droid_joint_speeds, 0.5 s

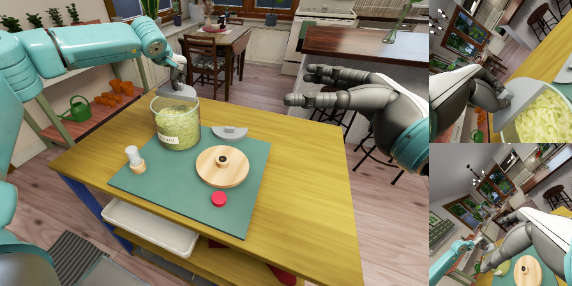R joints 55 26 -41 140 -152 69 -52, 400 26 406, 14 99 -7, 99 -15 -3, 96, tips 15 -12 123, 21 106 124, 4 106 125. L joints 110 54 -109 78 -112 52 -145, 626 419 232, 13 18 -97, -99 -6 -14, 11, tips 16 -30 124, 21 -56 125, 5 -55 125. Torso joints 449. Camera 105 35 531, 67 31 -68, 42 -91 0

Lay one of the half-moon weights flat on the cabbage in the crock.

[0.00, 0.00, 0.00, 0.00, 0.00, 0.00, 0.00, 0.00, 0.000, 0.000, 0.000, 0.000, 0.000, 0.000, 0.000, 0.000, 0.000, -0.06, -0.02, -0.02, 0.00, -0.05, -0.02, 0.04, 1.00, 0.000, 0.000, 0.000, 0.000, 0.000, 0.000, 0.000, 0.000, 0.000, 0.000]
